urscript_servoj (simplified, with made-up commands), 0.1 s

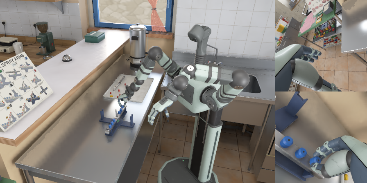R joints 140 -13 -11 127 13 9 54, 452 -316 77, 0 0 -100, 63 -78 0, 10, tips 12 27 104, 21 50 105, 6 51 106, -8 36 47. L joints 167 39 38 103 60 -24 -34, 494 268 354, 0 0 -100, -100 0 0, 81, tips 13 10 103, 18 -89 104, 3 -89 105, -11 -90 102. Torso joints 730. Base. Camera 975 1039 1005, -38 -79 -49, -90 43 0
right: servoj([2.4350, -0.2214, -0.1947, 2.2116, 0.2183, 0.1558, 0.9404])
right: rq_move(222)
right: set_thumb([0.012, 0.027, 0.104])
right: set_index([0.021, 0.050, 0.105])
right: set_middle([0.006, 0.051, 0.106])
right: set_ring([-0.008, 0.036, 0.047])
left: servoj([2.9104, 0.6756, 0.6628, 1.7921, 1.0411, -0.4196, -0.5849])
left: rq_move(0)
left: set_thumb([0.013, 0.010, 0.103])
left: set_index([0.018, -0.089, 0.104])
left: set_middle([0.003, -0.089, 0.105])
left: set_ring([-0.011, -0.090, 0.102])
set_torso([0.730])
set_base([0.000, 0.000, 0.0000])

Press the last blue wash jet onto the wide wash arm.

right: servoj([2.4253, -0.1930, -0.1679, 2.2084, 0.2575, 0.1685, 0.9391])
right: rq_move(255)
right: set_thumb([0.015, 0.053, 0.093])
right: set_index([0.018, 0.038, 0.100])
right: set_middle([0.005, 0.038, 0.099])
right: set_ring([-0.008, 0.035, 0.048])
